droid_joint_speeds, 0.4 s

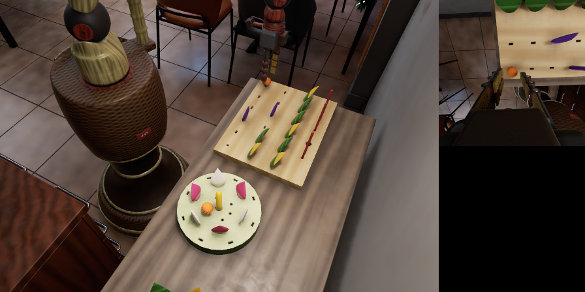R joints -51 15 29 93 0 42 30, 385 436 914, 0 0 -100, 35 -94 0, 43. Torso joints 198. Base. Camera 935 -266 1640, -46 39 -80, 66 75 -1

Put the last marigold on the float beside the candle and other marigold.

[0.00, 0.03, 0.01, -0.01, 0.00, -0.03, 0.00, 0.68, 0.000, 0.000, 0.000, 0.000]
